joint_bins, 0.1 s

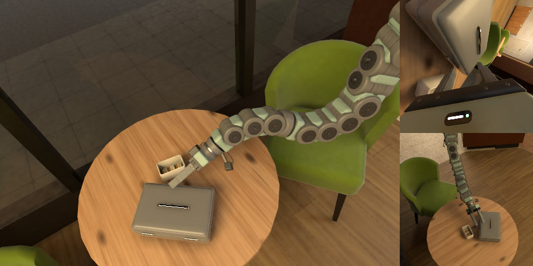R joints -25 7 -7 24 11 -20 -151, 672 436 849, 58 65 -50, -15 69 71, 63. Torso joints 248. Base. Camera 335 798 1649, 33 -55 -77, -92 -38 -12

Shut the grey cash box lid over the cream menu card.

128 128 128 129 129 127 128 238 128 128 128 128
